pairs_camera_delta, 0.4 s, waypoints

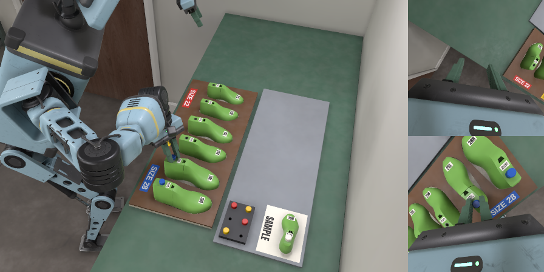R -96 63 1286, 24 82 53, -74 50 -45, 17. L -19 -468 1642, 42 59 69, 4 75 -67, 53. Base. Camera 1099, 0 -67 -74

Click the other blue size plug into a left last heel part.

R: position x=+0 y=+12 z=+12 rotation rx=+0.1 ry=-0.2 rz=+0.1 grip=-17 | L: position x=+1 y=+0 z=+0
